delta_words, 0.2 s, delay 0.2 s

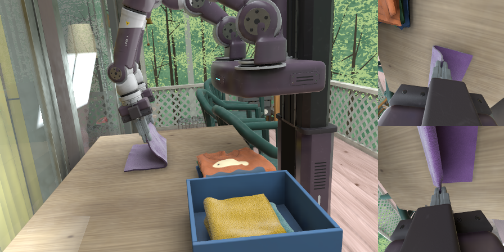R -176 268 1127, 24 97 2, -97 25 -8, 4. L -158 268 903, 25 97 2, -96 25 -8, 4. Base. Camera 373, -2 26 97, 100 8 0

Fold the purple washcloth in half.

R left 24 down 20 near 2 tipright 2 close 4 L left 24 down 20 near 3 tipright 2 close 4 B500500500
